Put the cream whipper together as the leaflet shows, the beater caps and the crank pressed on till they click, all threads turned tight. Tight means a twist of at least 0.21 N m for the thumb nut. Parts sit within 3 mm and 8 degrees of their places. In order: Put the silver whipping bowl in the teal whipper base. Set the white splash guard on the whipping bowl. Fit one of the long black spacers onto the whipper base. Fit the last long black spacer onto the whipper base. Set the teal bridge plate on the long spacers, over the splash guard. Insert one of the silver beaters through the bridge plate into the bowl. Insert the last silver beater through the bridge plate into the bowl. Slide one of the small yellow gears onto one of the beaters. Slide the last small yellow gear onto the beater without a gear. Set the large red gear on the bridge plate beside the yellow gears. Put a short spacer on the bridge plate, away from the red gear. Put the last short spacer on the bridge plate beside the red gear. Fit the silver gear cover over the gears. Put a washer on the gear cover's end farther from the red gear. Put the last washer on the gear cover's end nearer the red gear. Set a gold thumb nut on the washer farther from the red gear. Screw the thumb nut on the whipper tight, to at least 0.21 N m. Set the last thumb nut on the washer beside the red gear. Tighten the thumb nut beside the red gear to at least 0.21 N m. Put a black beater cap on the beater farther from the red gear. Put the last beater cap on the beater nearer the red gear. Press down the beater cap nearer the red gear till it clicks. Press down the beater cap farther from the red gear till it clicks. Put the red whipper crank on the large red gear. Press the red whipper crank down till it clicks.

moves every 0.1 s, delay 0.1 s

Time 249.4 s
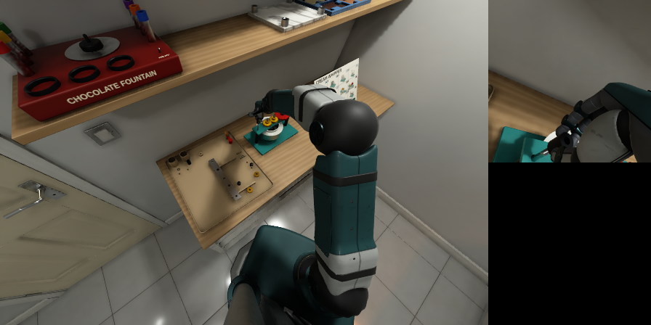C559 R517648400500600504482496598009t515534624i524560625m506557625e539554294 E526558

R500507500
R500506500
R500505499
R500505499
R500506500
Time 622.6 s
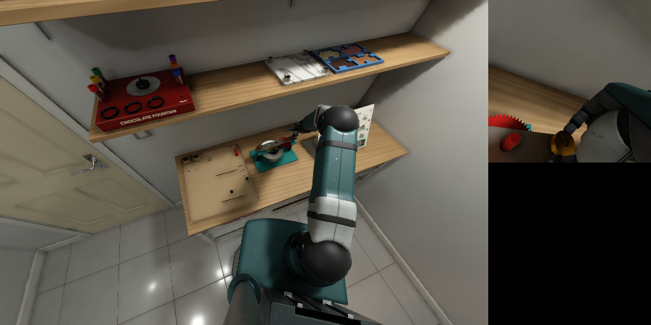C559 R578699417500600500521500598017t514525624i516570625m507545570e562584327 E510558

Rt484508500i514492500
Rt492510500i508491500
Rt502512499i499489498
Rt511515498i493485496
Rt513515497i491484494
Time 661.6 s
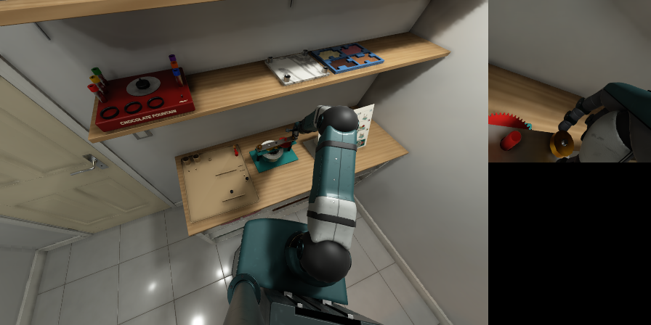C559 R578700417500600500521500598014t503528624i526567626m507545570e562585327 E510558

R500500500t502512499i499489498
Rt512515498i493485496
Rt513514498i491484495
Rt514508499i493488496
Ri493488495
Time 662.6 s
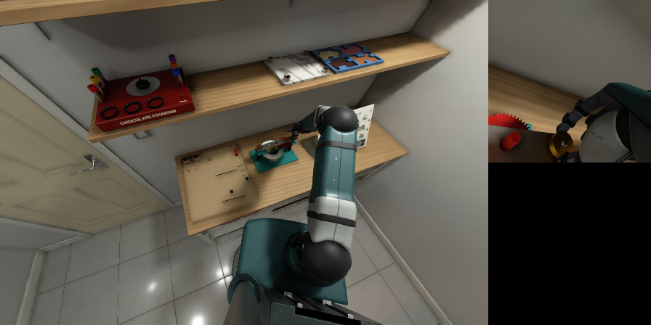C559 R578700417500600500521500598008t507531624i523564626m507545570e562585327 E510558

hold
Ri499483495
Rt503499500i497501500
Rt502496500i498504500
Rt500496499i500504499
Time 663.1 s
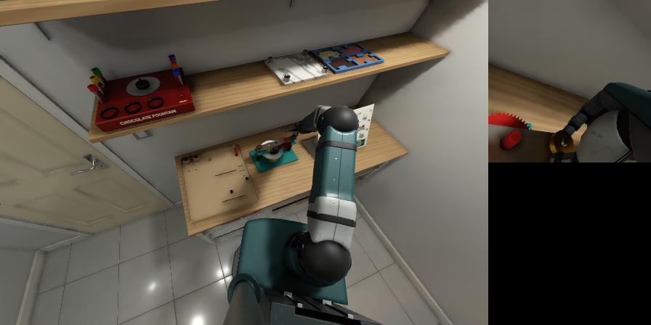C559 R578700417500600500521500598013t514528624i515567626m507545570e562585328 E510558

Rt494499499i506501499
Rt487503500i513497500
Rt484507500i515493500
Rt488509500i511491500
Rt498511500i503490499
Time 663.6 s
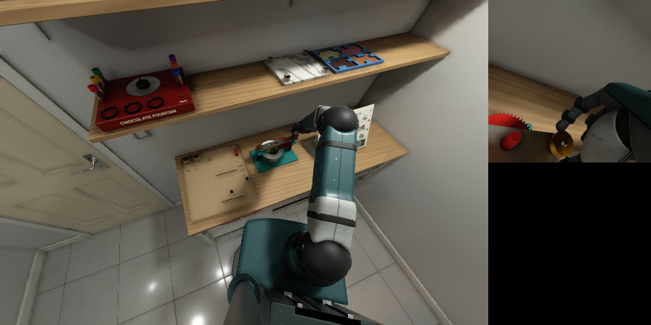C559 R578700417500600500521500598011t500529624i529565625m507545570e562585327 E510558

Rt508514499i495487497
Rt513515498i491484495
Rt514509499i492488496
Rt514509499
Rt514510498i492488495
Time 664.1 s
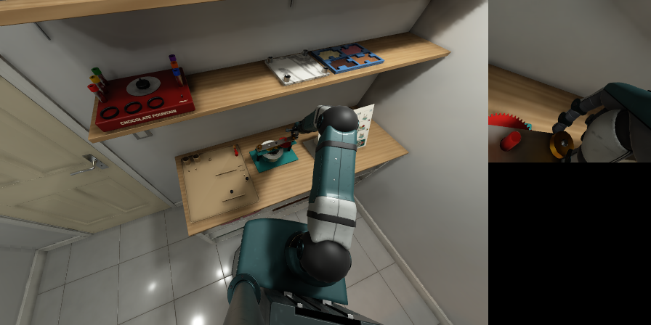C559 R578700417500600500521500598002t501535624i529560626m507545570e562585327 E510558

Rt515511497
Rt515513495i493487494
Rt515514495i494486494
Rt514516494i494485494
Rt513517494i495484494
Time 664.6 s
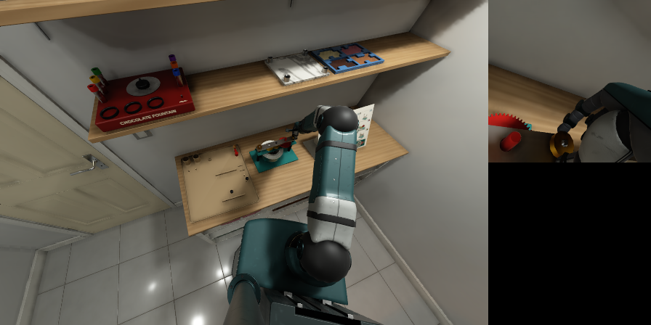C559 R578700417500600500521500598010t507530624i522565626m507545570e562585327 E510558

Rt512518494
Rt505500500i497500500
Rt503498499i498503500
Rt502497499i499504500
Rt498498499i504502499
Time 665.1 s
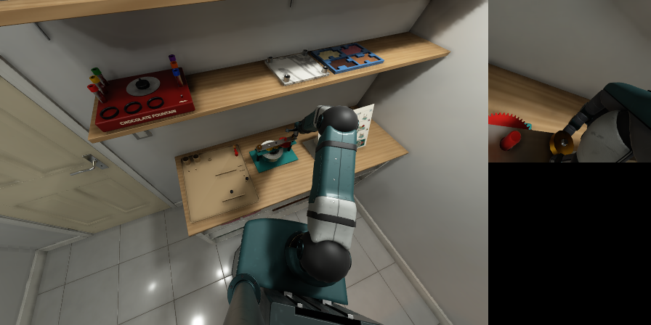C559 R578700417500600500521500598015t514526624i515569626m507545570e562585328 E510558

Rt490501500i510499500
Rt485506500i515494500
Rt485509500i513492500
Rt493510500i506491499
Rt504512500i497488498
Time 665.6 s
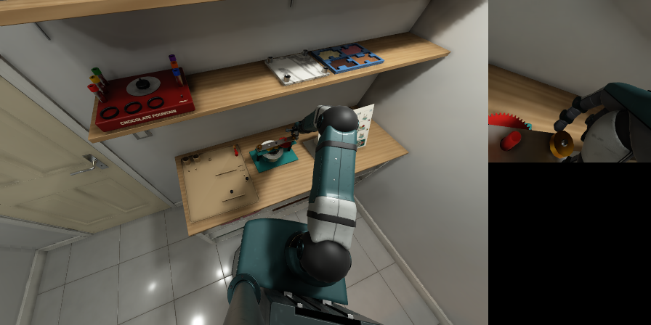C559 R578700417500600500521500598008t498531624i531564625m507545570e562585327 E510558

Rt512515498i492485496
Rt515510499
Rt515509499
Ri493487495
Rt514511497
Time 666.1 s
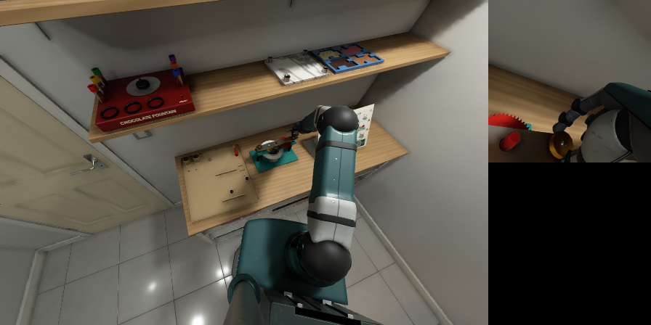C559 R578700417500600500521500598003t501535624i529561626m507545570e562585327 E510558

Rt515512496i492487494
Rt516513495i493486494
Rt516514495i493486494
Rt516516495i494485494
hold
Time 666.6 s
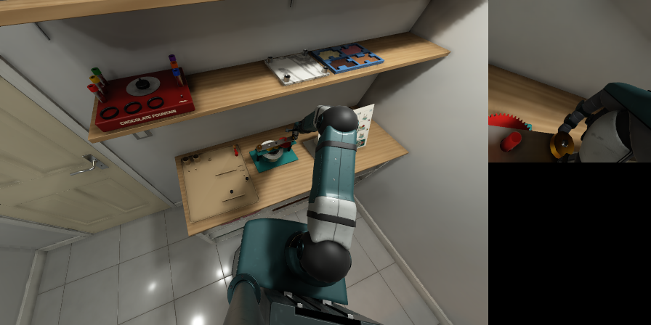C559 R578700417500600500521500598009t505530623i520565626m507545570e562585327 E510558

Rt509499500i496500500
Rt508497500i498502500
Rt508495500i499504500
Rt502498500i502503500
Rt493500500i508501500
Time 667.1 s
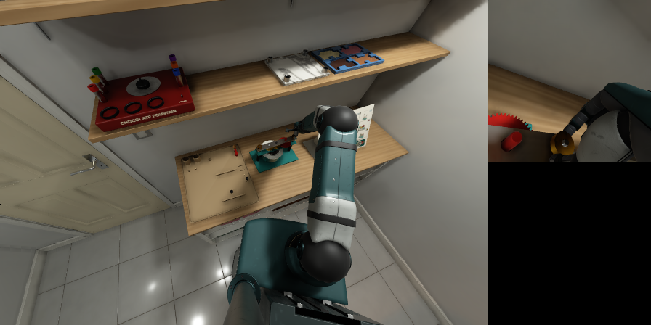C559 R578700417500600500521500598016t515526624i515569626m507545570e562585328 E510558

R501500500t485504500i513496500
Rt484508500i514492500
Rt490509499i509491499
Rt500511499i501490498
Rt510514498i494486496
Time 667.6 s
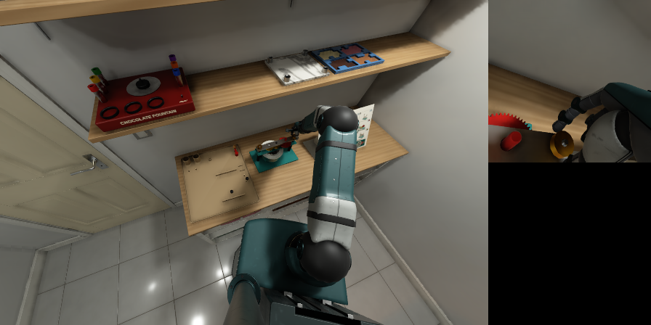C559 R578700417500600500521500598005t498533624i531562625m507545570e562585327 E510558

Rt513515498i491484495
Rt514509499i493488496
Rt514509499i493488496
Rt514510498i493488495
Rt515511497i493488494
Rt516512496i493487494
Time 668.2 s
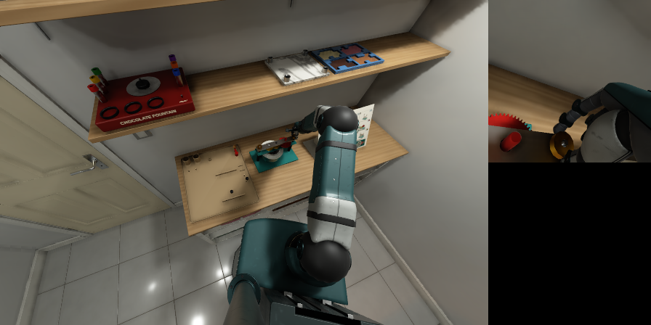C559 R578700417500600500521500598003t501535624i527561626m507545570e562585327 E510558

Rt517513495i493487494
R502500499500500500500i494486495
Rt517515495i495485495
hold
Rt512497501i496502500
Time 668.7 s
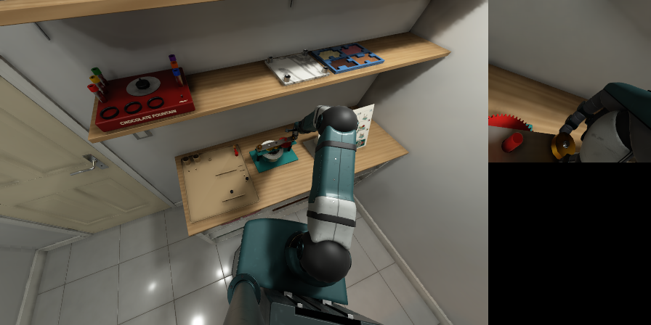C559 R577700417500600500521500598008t504531623i519564625m507545570e562585327 E510558

Rt510495501i497505500
Rt508495500i498505499
Rt498498500i504502500
Rt489502500i511498500
Rt484507500i515493500
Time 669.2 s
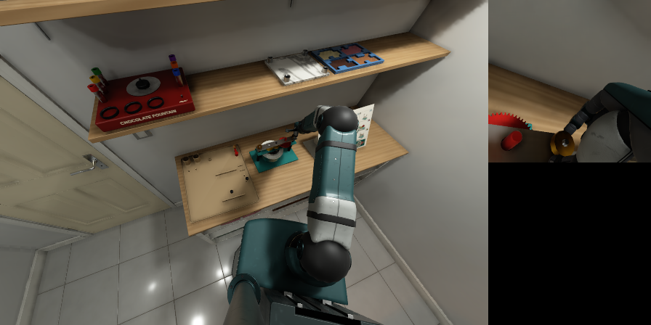C559 R578700417500600500521500598017t513525624i516570625m507545570e562585328 E510558

Rt487509500i513491500
Rt496511500i505490499
Rt507513499i496487497
Rt513516498i491484495
Rt515509499i492487496
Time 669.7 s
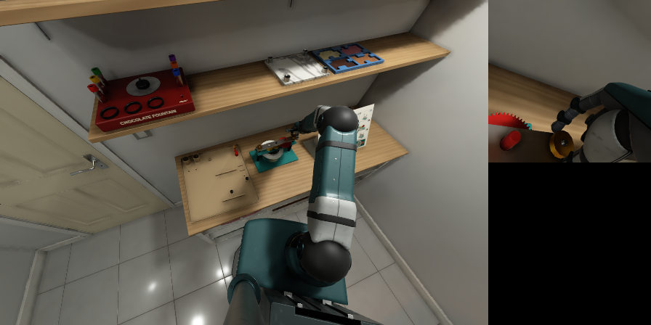C559 R578700417500600500521500598002t499536624i531561625m507545570e562585327 E510558

hold
Rt515509498i492487495
Rt515510497i492486494
Ri492486494
Rt517512496i494486494
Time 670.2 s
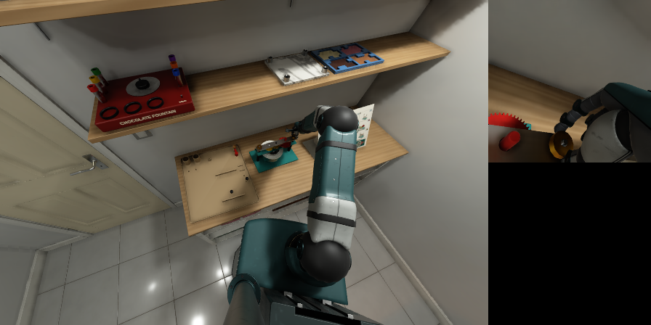C559 R578700417500600500521500598003t501535623i526562626m507545570e562585327 E510558

R499499499t518512496i494486494
Ri495485494
Rt518513496
Rt515512496i499485495
Rt514505499i499493498
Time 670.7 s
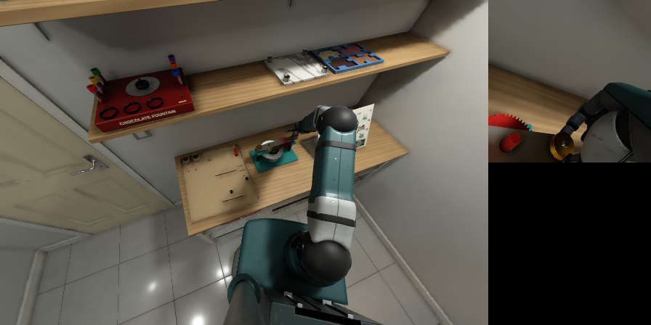C559 R577700418500600500521500598006t501533622i517564625m507545570e562585327 E510558

Rt514495502i498503500
Rt515492502i498507500
Rt514493502
R503499499t505498500
Rt500499500i501501500
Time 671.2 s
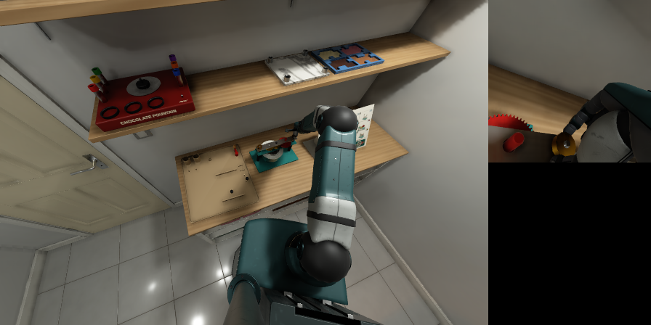C559 R577700418500600500521500598017t514525624i515570625m507545570e562585328 E510558

Rt499500500i501500500
Rt500500501i500499500
Rt501500500m500499503
R500500500t501499500m500499505
Rt501499500m500500502
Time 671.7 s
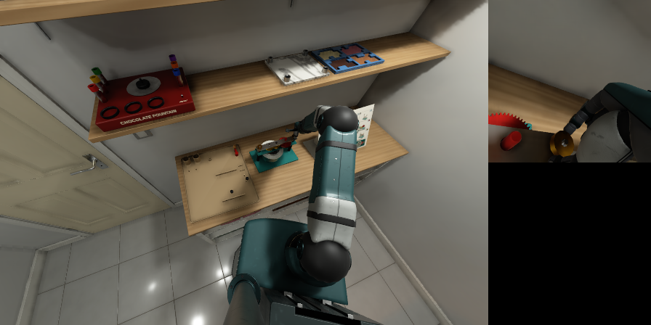C559 R578700417500600500521500598018t514525624i515570625m507544570e562585328 E510558

R500491500m500500502
R500481500
R500483500
R500492500
hold
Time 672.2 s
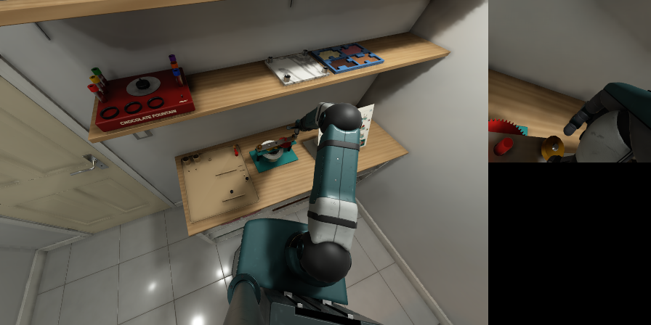C559 R578695417500600500521500598018t515524624i515570625m507543574e562581326 E510558

hold
hold
Rt500498501i500503501m499500502
Rt500488502i502512502m499500515
Rt500476501i505526501m498516538
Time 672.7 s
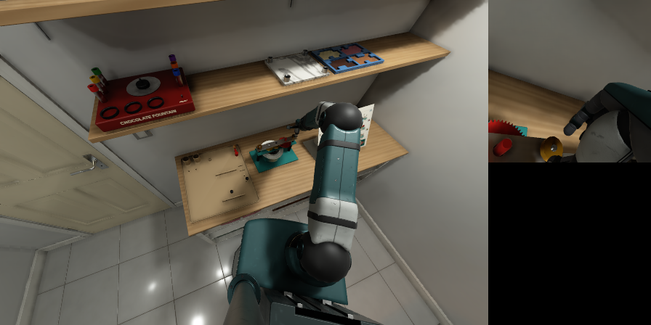C559 R578694417500600500521500598019t515523624i515571625m507543575e562581326 E510558

Rt500470499i505527499m498548547
Rt500475497i506519498m501560534
Ri505512497m502541514
Rm502523500
hold
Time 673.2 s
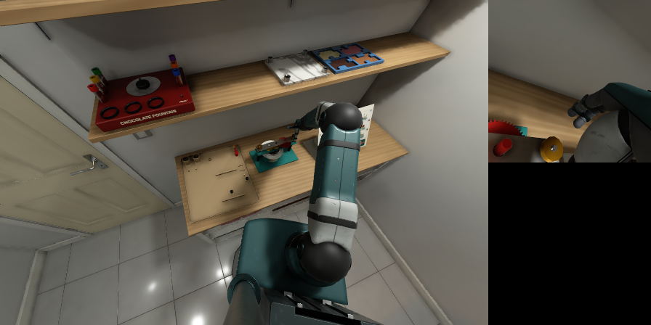C559 R578694417500600500521500598095t515490624i522602625m506598627e562581326 E510558

Ri500501500m500506499
hold
hold
hold
R499501500497494497500t500510501i500492501m500494500
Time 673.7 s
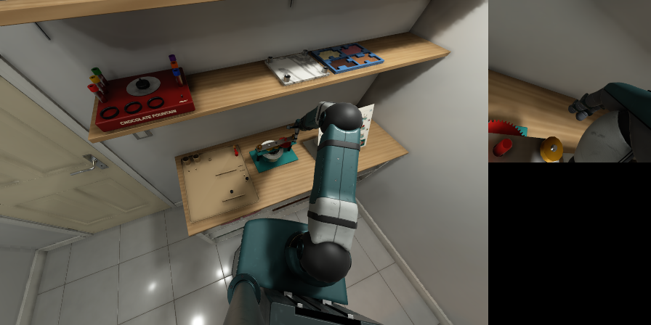C559 R578694417500600500521500598096t515488623i524606624m506607625e562581326 E510558

R499501501494489494500t500517501i500485501m500488500
R498501502493487493500t500515501i500486501m500488500
R498502502493486493500t500513500i500489500m500488500
R498502501493486493500t500513500i500489500m500488500
R498502501493486493500t500514500i500489500m500488500
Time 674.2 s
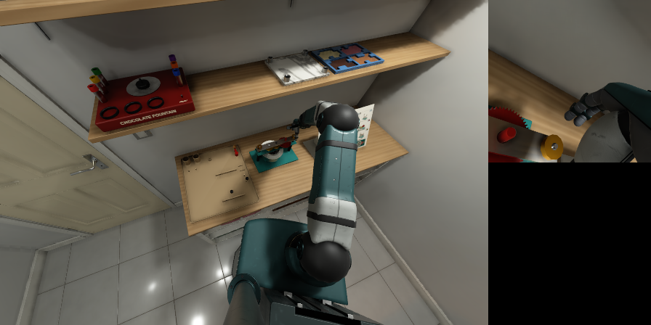C559 R578695418511599491504508600072t515505624i524590626m506593625e561583327 E510558

R499502501494486494500t500512500i500489500m500488500
R499502501494487494500t500504500i500490500m500488500
R499501501496492497500t500502500i500495500m500495500
R500500500t500502500i500496500m500495500
R500500499500500500500t500499500i500499500m500499500
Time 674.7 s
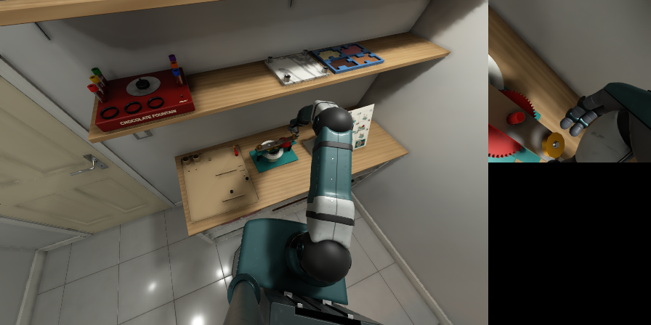C559 R577696418524596485483520596041t515519624i524574626m506575625e560587329 E510558

Rt500507499i500495499m500495499
Rt500501500i500499500m500499500
R500505500t500509499i500496499m500496499
R500509500t500499500i500502500m500500501
R500510500
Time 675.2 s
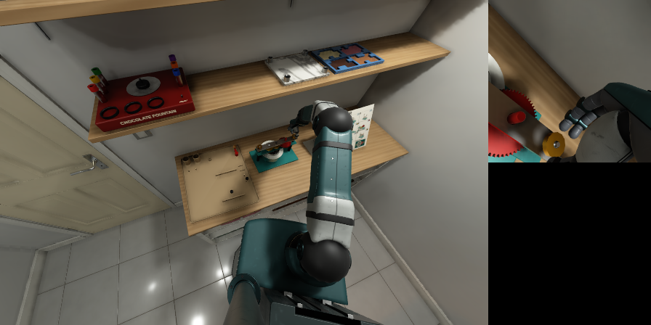C559 R577696418524596485483520596033t515523624i524570625m506572625e560587329 E510558

R500508500
R500504500
hold
hold
Rt500504500i500496500m500494499
hold
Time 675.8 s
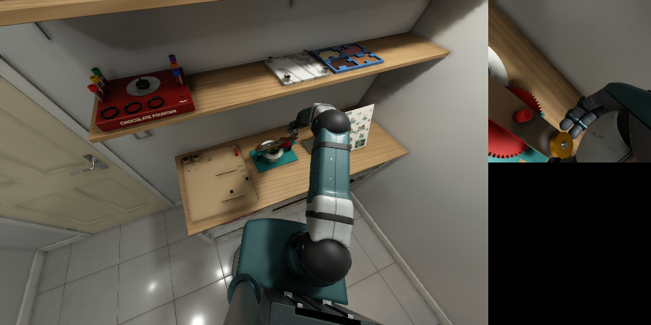C559 R577700418524596485483520596036t515522624i524572625m506572626e560589330 E510558

Ri500496500m500494499
Rt500503500i500496500m500495500
Rt500503500i500496500m500501500
Rt500500501i500496500m500501500
Rt500505499i500498499m500497499
Rt501510497i499496498m500493498
Rt500507498i499498499m500495499
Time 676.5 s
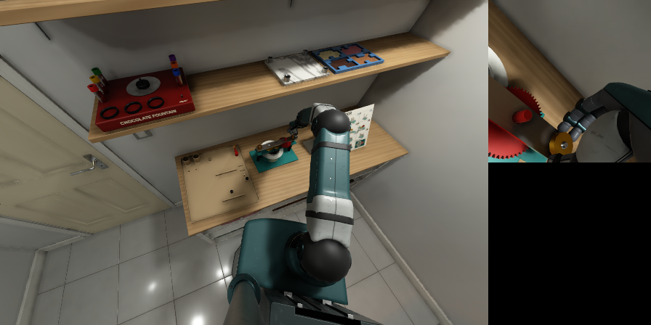C559 R577700418524596485483520596026t515526625i524566625m506567625e560589330 E510558

Rt501508498i499497499
Rt501509498i500496499m500495498
Rt501510498i500495499
Rt501511497i499494499m500494498
Rm500494498
hold
R501501501499500500500t501519495i499491498m499490497
R501502501496500501500t502526491i499487496m499486495
R501502501494500501500t502527490
R501503501493500501500t503531488i498486496m500486494
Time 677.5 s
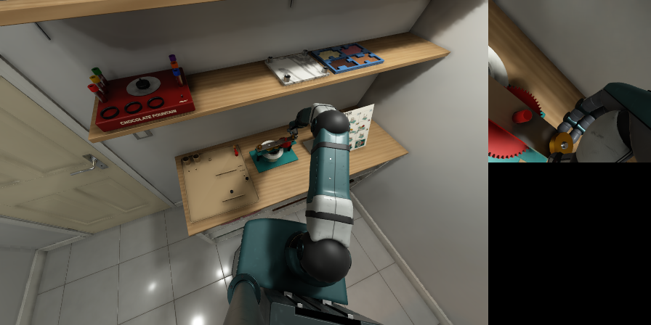C559 R577700418524596483482522596022t515528624i524565625m506564625e561591330 E510558

R501504501494500501500t504535485i497485495m500485493
Rt504538482i497483494m500483492
hold
Rt504537483
Rt505531486i497482494m498481492
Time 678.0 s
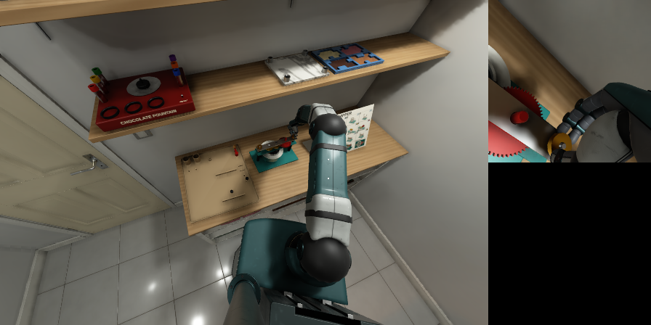C559 R577699419522594476482528594013t515535622i524563625m507563625e561594332 E510558

hold
R500506498t505532484i496481493m499481491
hold
hold
R501506498500506502500
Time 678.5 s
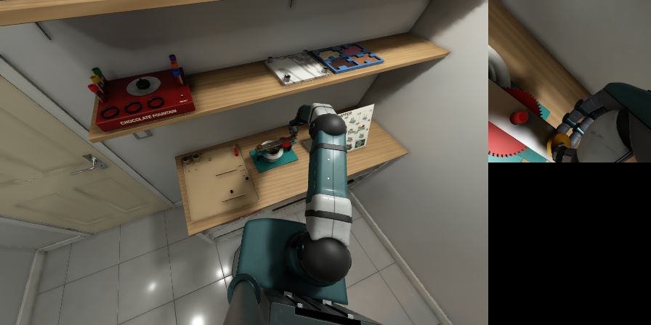C559 R577699419522594476482528594012t515535622i524563625m505560624e561594331 E510558

R502506498500512505500
R502506498501515506500m500484492
R502506498501515506500
R502506498501515506500
R502506498501514505500
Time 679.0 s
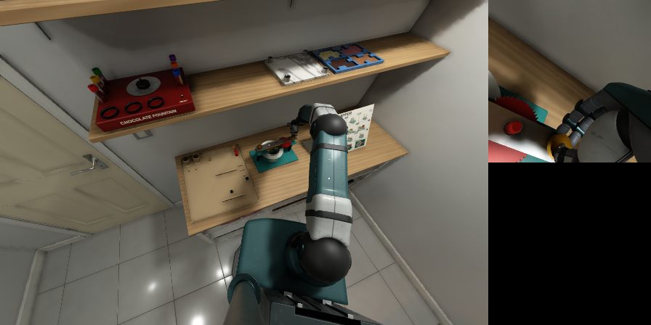C559 R578699419510596474499526596012t512535622i523562625m506560624e562595331 E510558

R501506498500509503500
hold
Rt510532484
hold
R500506497500501501500
R501506497500506502500
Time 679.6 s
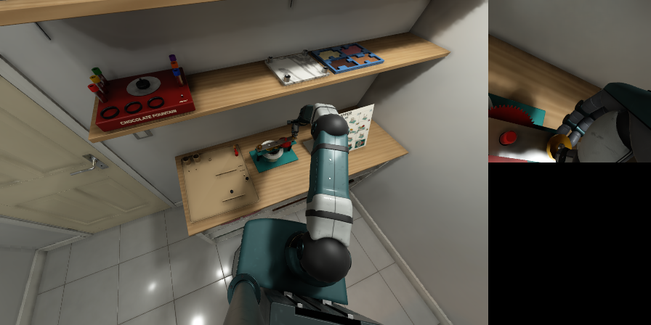C559 R578699419502596474510526596011t511535622i523561625m506560624e562595331 E510558

R501506498501512505500t511533484
R501506497501515506500
R501507497501515506500
R501507498501515506500
R501507497501514505500t513533483
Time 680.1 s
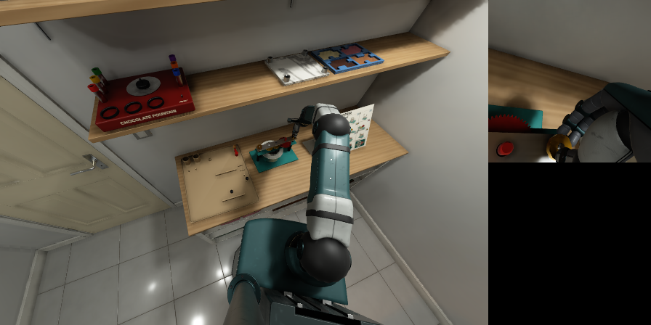C559 R578699419490597476526526593010t510535622i523561625m506560624e563594331 E510558

R500507498500509504500
hold
hold
R499507498501506502500
R499507498501510504500
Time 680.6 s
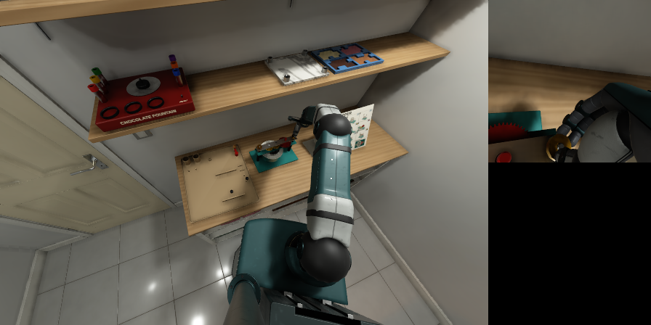C559 R578699419483596478537527589010t511535622i523561625m506559624e564594331 E510558

R500507498501512504500
R500507498501512505500
R499507498501512505500t513534482m499486493
R499507498501512505500
R499507498501512505500
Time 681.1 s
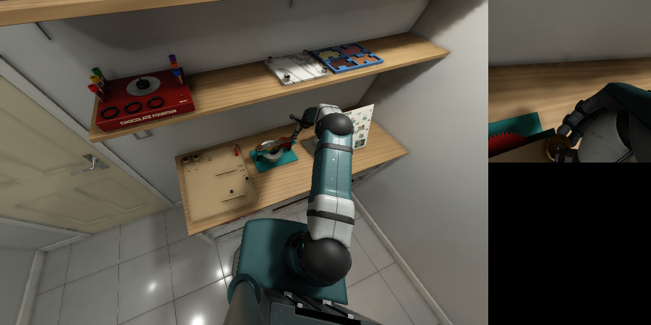C559 R579699419472595485551528581010t511535622i523561625m506559624e564593330 E510558

R499507498501511504500
R498507499501508503500t514534482m500487495
hold
hold
R500501501500500500500
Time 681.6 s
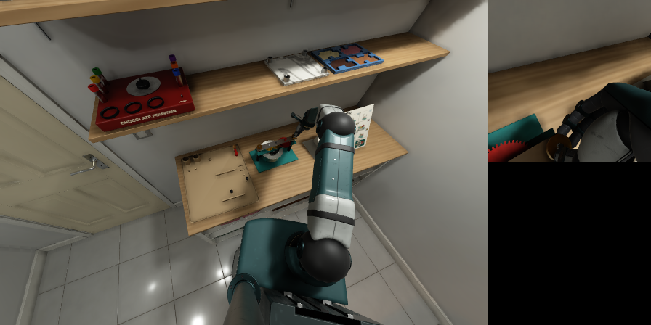C559 R579699419465593491561530573010t512535622i523561625m505558623e565592330 E510558

hold
R499501501
Rt507533484i498483493m500486493
R500500500500500500500
hold
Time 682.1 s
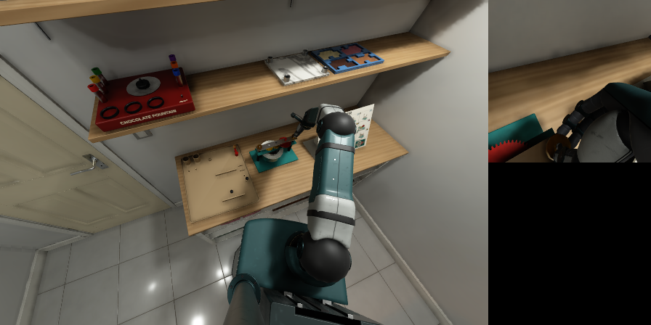C559 R579699418466593490561530574010t512534623i523561625m505558623e565591329 E510558

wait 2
Ri498484493
Rt503516494i499492497m500493497
Rt500499500i499500500m500500501
Rt500498500i499503500m500502500
Rt500496500i500505500m500504500
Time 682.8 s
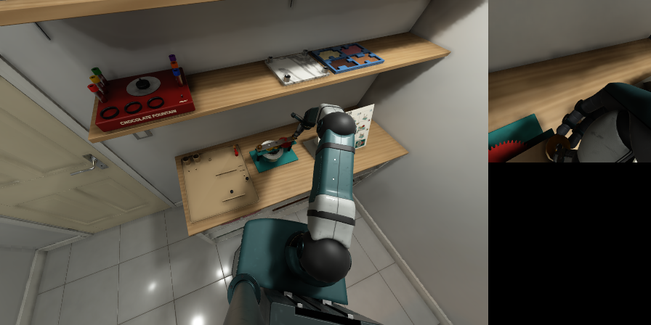C559 R579699418466593490560530574012t512533623i523562625m505559624e565591329 E510558

Rt501488500i500512500m500512500
Rt502486501i500510500m501513501
Rt503486501i500505500m501509501
Rt502495501
Rt501501501i501499501
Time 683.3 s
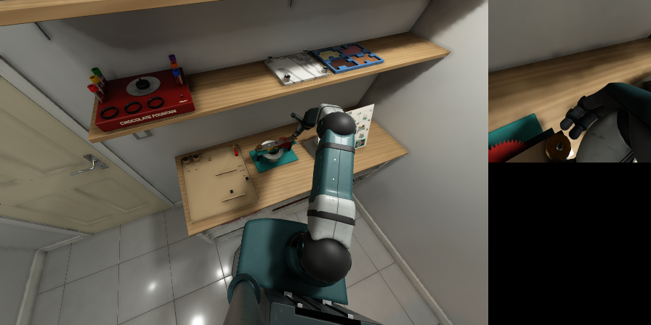C559 R579699418466593490561530574039t515519624i523573625m506572625e565591329 E510558

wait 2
Rm501500501
hold
R498502500500496499500
R496504500500490496500
R496504501500486494500
